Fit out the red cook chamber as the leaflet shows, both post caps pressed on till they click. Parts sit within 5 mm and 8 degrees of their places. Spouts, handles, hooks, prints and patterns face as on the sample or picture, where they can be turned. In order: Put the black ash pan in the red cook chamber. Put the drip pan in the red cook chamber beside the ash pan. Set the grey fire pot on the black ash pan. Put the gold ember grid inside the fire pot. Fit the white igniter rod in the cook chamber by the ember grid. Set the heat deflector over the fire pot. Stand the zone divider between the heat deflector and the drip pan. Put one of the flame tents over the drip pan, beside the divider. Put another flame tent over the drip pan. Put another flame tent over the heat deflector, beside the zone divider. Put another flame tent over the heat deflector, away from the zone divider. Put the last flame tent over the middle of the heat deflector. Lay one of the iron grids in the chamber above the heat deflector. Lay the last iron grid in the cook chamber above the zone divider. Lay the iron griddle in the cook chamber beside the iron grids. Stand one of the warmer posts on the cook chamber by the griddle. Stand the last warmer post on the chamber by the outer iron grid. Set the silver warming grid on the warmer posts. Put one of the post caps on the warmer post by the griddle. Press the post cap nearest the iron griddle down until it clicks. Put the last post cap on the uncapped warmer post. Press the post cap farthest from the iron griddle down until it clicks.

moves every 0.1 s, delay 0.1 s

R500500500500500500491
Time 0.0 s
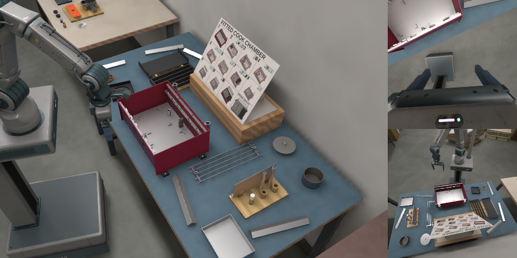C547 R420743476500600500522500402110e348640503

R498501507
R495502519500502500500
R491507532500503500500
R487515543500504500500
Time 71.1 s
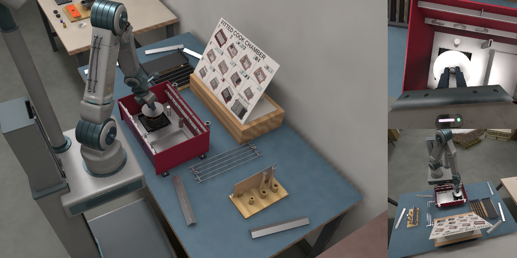C547 R450789549523595521571499429014e432650508

R499508500
R500508500501500500500
R500508500
R500507500
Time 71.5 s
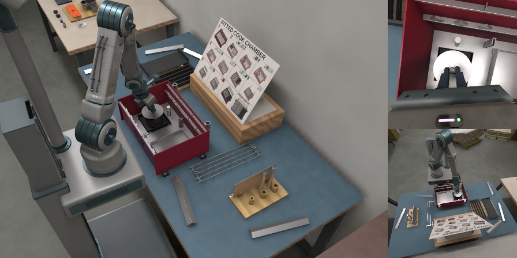C547 R450793549522595522571500429014e437653510

R499504500500500501500
hold
hold
R500500500
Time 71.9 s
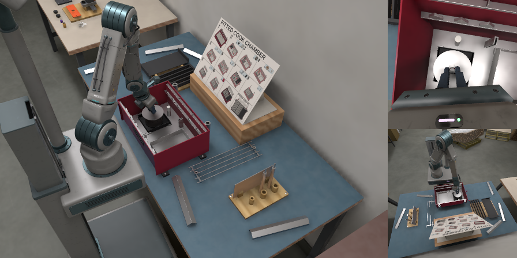C547 R450793549522595522571500429014e438653511

hold
R500500500500500500515
hold
hold
hold
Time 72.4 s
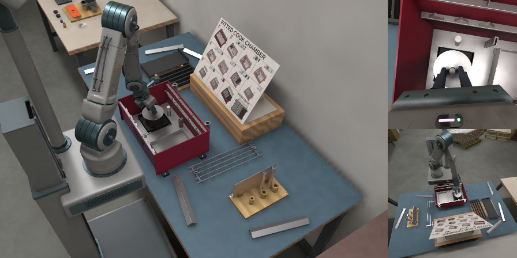C547 R450794549522595522571500429029e438653511

R501494499
R502483497499500500500e475486488
R506476493499500500496e469482482
R513476487500501501500e477483478
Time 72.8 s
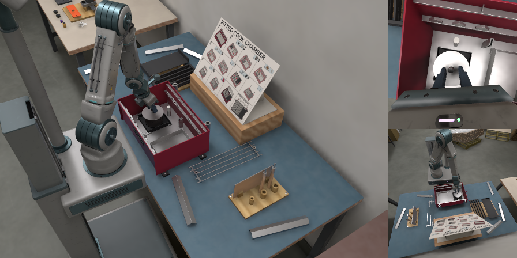C547 R452786547522595521571499429025e431649507

R520480482e496486474
R524482477499502501500e513488468
R529484472498502501500e521490464
R534486468498502502500e522492463
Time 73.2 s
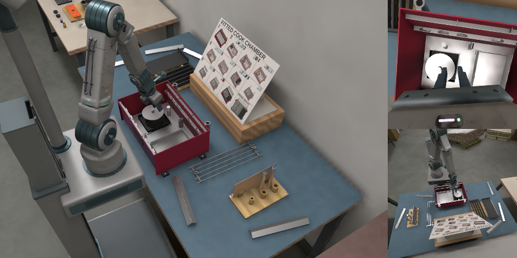C547 R461779538521596520569500427025e433643493

R535489466498502502500e521494464
R536490465497502503500e518496466
R538491464497502503500e515498469
R539492464497503503500e514499472
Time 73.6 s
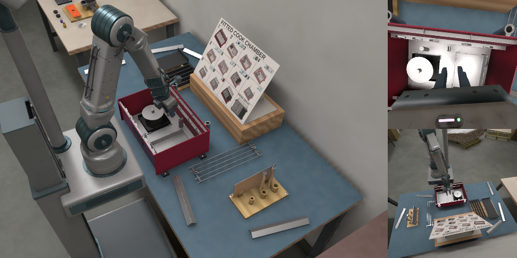C547 R477775523518597516566500425025e441641479

R539492463497503502500
R539493463497503503500
R539495463497503503500
R540497462497503503500
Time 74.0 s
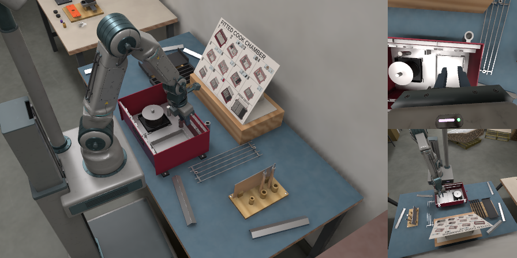C547 R493772508514598511562500422025e448642468

R539498462497504503500
R539498462498504503500
R539500463498504503500
R539502463497503503500
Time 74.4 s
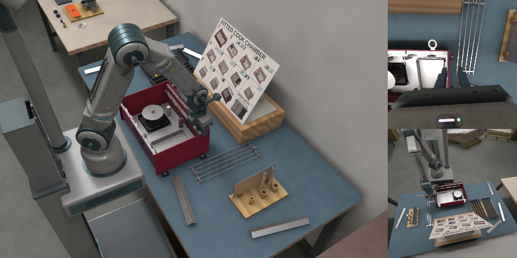C547 R510772492510599507558500419025e456645459

R539504463497503502500
R539505463497503502500
R538506463498503503500
R538507463498503503500
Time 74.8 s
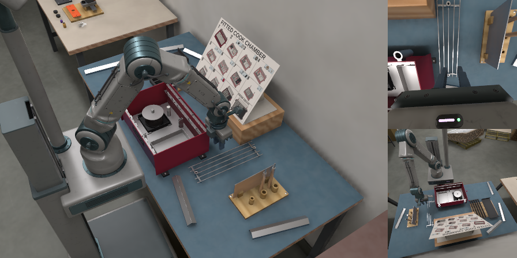C547 R526774476505600503555500416025e466652453

R539508463498503502500
R538509464498503502500e525522482
R538510465498502502500e525524482
R535512467498502501500e523524485
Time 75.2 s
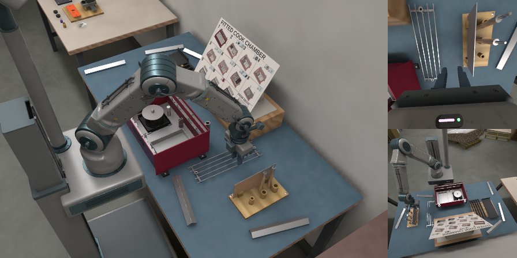C547 R542777460501600501551500414025e477661445

R527513474
R517511483499501500500
R508505493
R502501499
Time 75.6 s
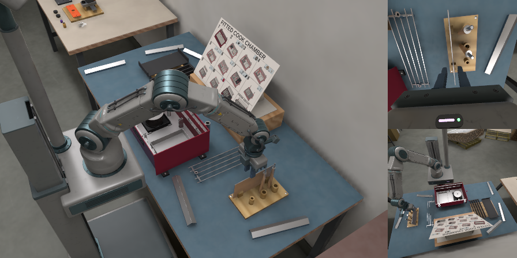C547 R551782452500600499550499413025e483668441

hold
R500500500
R500502500
R500509500
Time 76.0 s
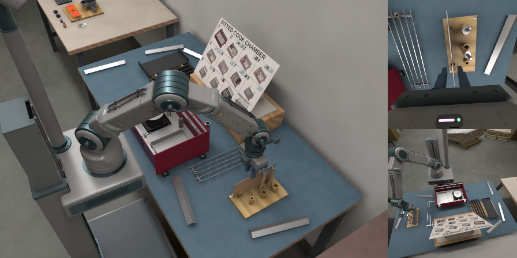C547 R551782452501600499550499413025e483668442

R500516500
R500519500
R500516500
R500513500
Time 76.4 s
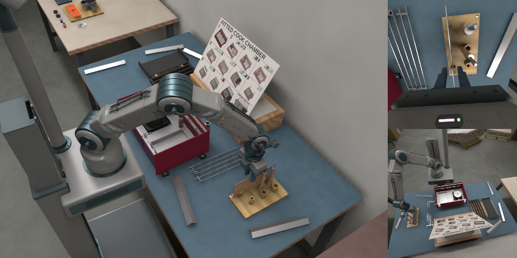C547 R551789452501600499550499413025e486672442

R500510500
hold
R500501500
R500500500500500500475
